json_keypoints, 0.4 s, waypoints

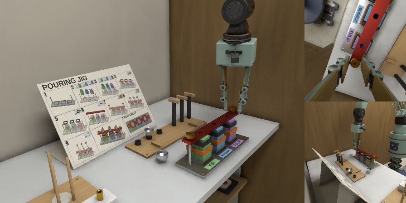R 702 -126 140, 4 -14 -99, 97 26 0, 36. Camera 323 697 456, 66 -68 -32, -72 -69 -3
{"arm": {"points": [697.5, -109.6, 258.8, 674.7, -133.2, 140.0, 729.0, -118.5, 139.9]}}

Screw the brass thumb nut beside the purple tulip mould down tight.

{"arm": {"points": [702.9, -128.4, 260.2, 679.9, -145.4, 140.3, 725.5, -112.2, 140.1]}}
